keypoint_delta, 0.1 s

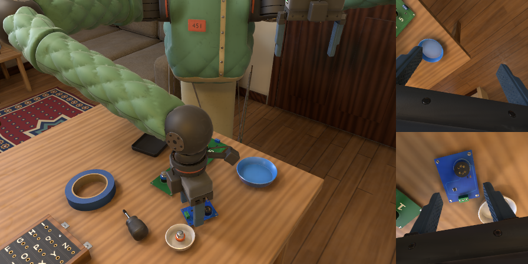R -19 529 458, 1 100 1, 41 0 -91, 61. L 242 272 699, 0 100 0, 100 0 -3, 110. Camera 556, -1 58 81, 100 1 0

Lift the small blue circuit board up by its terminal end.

R501511500499500500499499500 L500500500501500500501500500
